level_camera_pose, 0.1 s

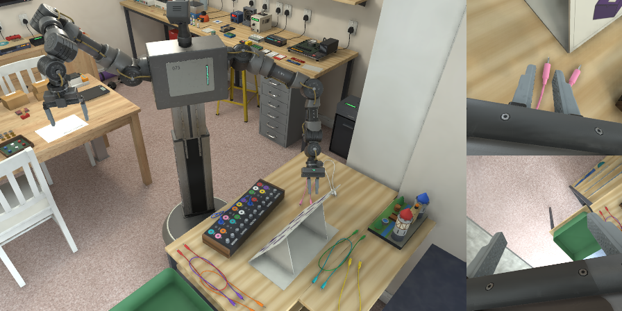R -631 727 1158, 0 100 0, 96 0 28, 110. L 378 1259 1301, -2 71 -71, -100 0 3, 24. Base. Camera 2115, -1 62 79, 100 2 0
R342682539500600500596500528110 L595815575498571429400500503024 B500500500

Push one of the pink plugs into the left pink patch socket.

L594816575
